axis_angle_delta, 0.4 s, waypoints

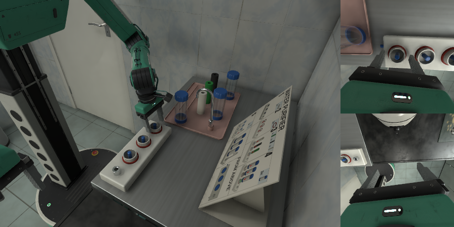R 466 -433 1065, 0 0 -100, 0 -100 0, 110. L 501 68 872, 16 2 -99, -25 -97 -6, 70. Base. Camera 798 -483 1429, -30 72 -63, 93 38 -1

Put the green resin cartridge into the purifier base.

right position: 0.0 0.0 0.0; rotation: -0.99 0.16 -0.05 0.1
left position: 0.4 2.3 8.3; rotation: 0.04 0.96 0.29 1.3
base: 0.0 0.0 0.0
